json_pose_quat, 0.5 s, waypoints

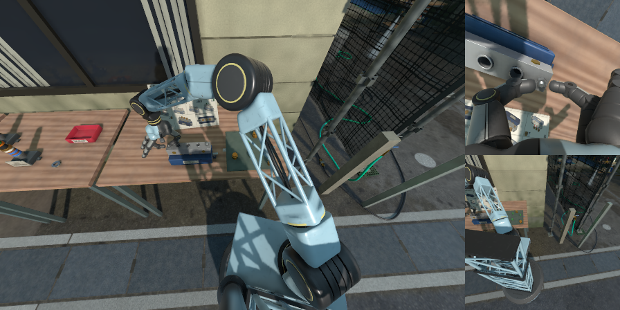R 448 690 954, -1 0 -100, -59 80 0, 22, tips 0 -24 157, 30 124 157, 0 22 160, -30 125 157. Base. Camera 10 220 1627, 56 13 -82, 23 -97 0
{"arm": {"position": [0.448, 0.690, 0.954], "rotation": [0.003, 0.313, -0.950, 0.000], "gripper": 0.022, "thumb": [0.000, -0.024, 0.157], "index": [0.030, 0.124, 0.157], "middle": [0.000, 0.022, 0.160], "ring": [-0.030, 0.125, 0.157]}, "base": [0.000, 0.000, 0.000]}

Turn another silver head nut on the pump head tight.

{"arm": {"position": [0.448, 0.689, 0.954], "rotation": [0.003, 0.603, -0.797, 0.001], "gripper": 0.008, "thumb": [0.000, -0.018, 0.157], "middle": [0.000, 0.013, 0.160]}}
